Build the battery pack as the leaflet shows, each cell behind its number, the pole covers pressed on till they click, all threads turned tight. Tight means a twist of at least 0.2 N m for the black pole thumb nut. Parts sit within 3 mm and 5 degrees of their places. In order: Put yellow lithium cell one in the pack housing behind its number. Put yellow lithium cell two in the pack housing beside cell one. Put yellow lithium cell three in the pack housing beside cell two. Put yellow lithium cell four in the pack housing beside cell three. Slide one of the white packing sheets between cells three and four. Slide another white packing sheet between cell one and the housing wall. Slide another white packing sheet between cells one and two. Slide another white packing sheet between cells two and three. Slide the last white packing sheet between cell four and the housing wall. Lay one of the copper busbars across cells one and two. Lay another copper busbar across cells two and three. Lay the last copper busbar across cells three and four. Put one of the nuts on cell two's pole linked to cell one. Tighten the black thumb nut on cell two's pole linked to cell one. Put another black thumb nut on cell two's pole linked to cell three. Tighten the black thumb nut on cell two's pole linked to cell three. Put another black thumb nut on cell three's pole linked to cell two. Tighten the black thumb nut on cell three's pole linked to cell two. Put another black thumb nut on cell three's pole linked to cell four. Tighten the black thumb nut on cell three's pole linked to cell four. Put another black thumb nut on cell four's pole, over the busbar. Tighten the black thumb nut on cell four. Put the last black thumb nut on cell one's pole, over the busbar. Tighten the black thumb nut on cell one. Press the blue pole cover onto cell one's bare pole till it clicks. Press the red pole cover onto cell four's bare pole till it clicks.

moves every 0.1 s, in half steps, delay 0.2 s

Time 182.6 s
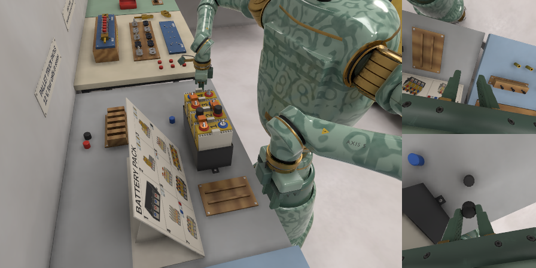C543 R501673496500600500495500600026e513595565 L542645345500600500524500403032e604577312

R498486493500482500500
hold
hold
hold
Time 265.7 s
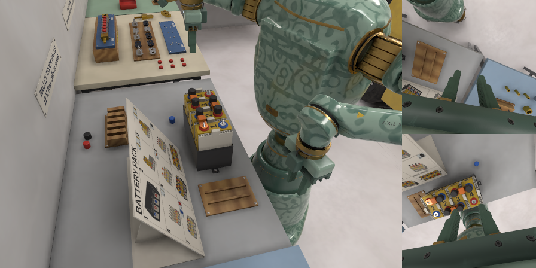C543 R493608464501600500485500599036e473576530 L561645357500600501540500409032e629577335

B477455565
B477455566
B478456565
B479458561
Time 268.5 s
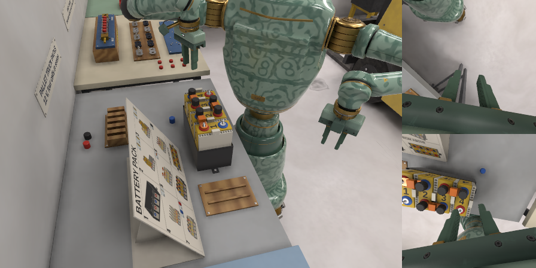C543 R491626468501600501438499578036e438593513 L604663410500600501581501441032e675602422

R503516504498500500500e496524493 L500516502e502540498
Le502518500
R501498504 L501498504
hold
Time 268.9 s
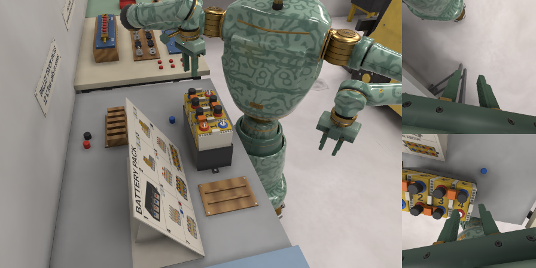C543 R491633468501600501438500578036e437600511 L604670409500600501581500441032e675613421

hold
hold
E491500
E469500
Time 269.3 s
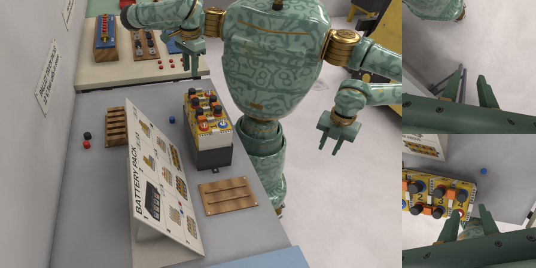C543 R491633468500600500438500578036e437600511 L604669410500600501581500441032e676613421

E440500
E420500
E421500
E443500
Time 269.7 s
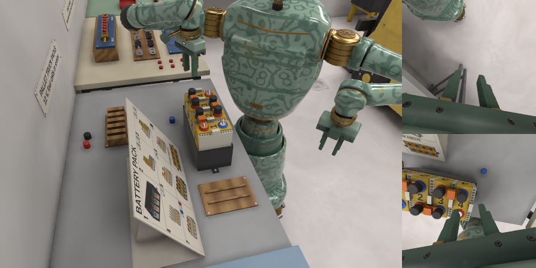C543 R491633468500600500438500578036e437600511 L604670410500600501581500441032e675613421

hold
hold
hold
hold
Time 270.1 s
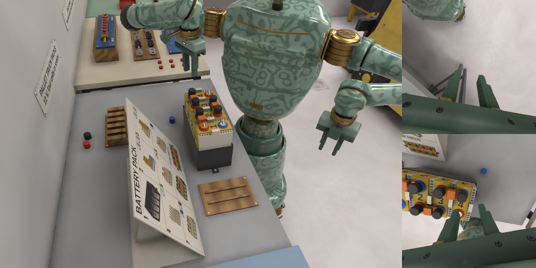C543 R491633468500600500438500578036e437600511 L604670410500600501581500441032e675613421

hold
hold
R472514495498496501500
R439530489497490502500
R408542483496484501500
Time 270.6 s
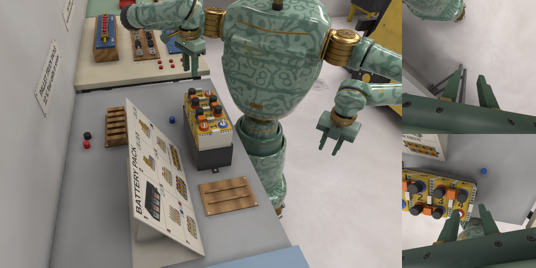C543 R491633468500600500437500578036e437600511 L604670410500600501581500441032e675613421

R390552478494482502500
R383556479493480505500
R382556477492480506500
R382556477492480506500
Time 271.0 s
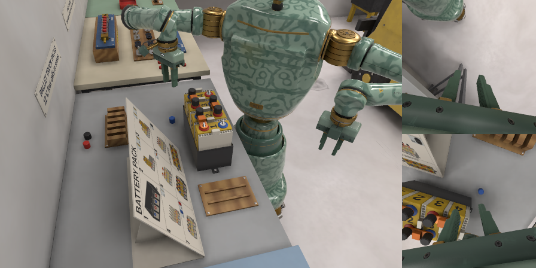C543 R470643464500600497429502570036e434605524 L604670410500600501581500441032e675613421

R380558478492480506500
R380556478492480506500
R380556478493480507500
R382556477493480507500
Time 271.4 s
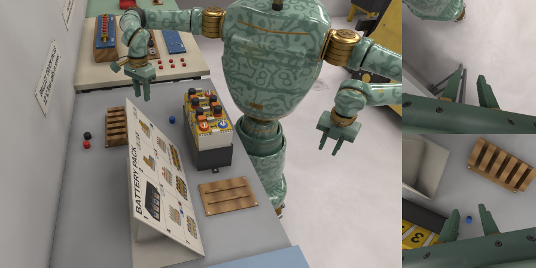C543 R445656459498600492419504558036e434610534 L604670410500600501581500441032e676613421

R381556475493480507500
R381556475493480507500
R382556477493480507500
R384556476493480507500
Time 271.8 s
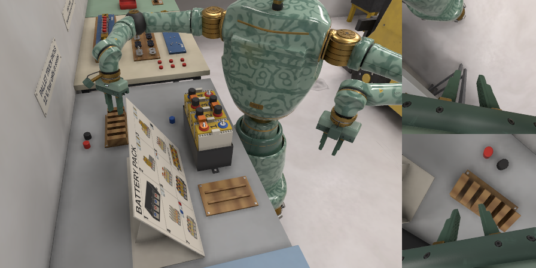C543 R422667454497599488412503547036e434613533 L604670410500600501581500441032e676613421

R388552478493480507500
R409542480495484506500
R435530487495490506500
R465516492
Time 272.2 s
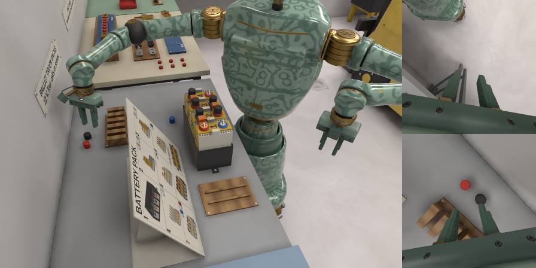C543 R395680449496598482405501531036e435618522 L604670410500600501581500441032e675613421

hold
hold
hold
hold
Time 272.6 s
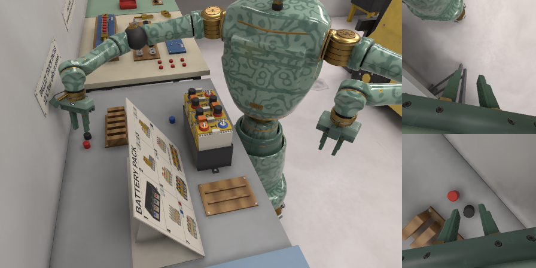C543 R388683448494598480404500528036e436620515 L604670410500600501581500441032e675613421

R502498499500498500500
R505508504
R510528515500500500500
R510542518
R505546511
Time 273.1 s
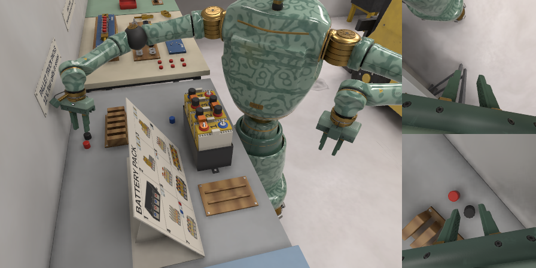C543 R389684448494598480404500528036e436621515 L604670410500600501581500441032e675613421

R502534503
R503516501
hold
hold
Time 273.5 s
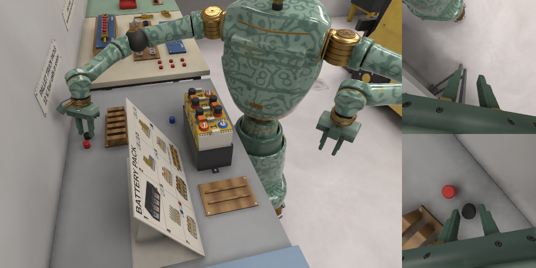C543 R390693450494598480404500528036e436624517 L604670410500600501581500441032e675613421

hold
R500498500500500500464
hold
hold
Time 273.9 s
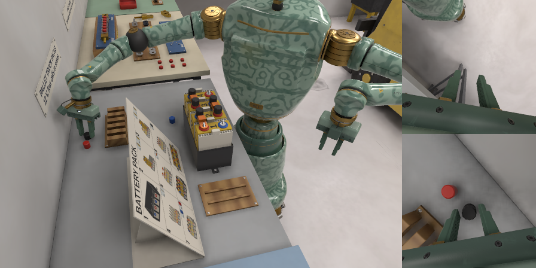C543 R390693450494598480404500528036e436625518 L604670410500600501581500441032e675613421

hold
R506484501501496502500
R515460497502490503500
R535432491505474504500
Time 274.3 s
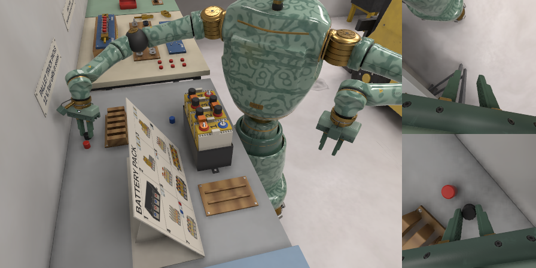C543 R390693450494598481404500527026e436625517 L604670410500600501581500441032e675613421

R560412485509454506500
R577400481512442506500
R581396480512438506500
R583396479511436505500
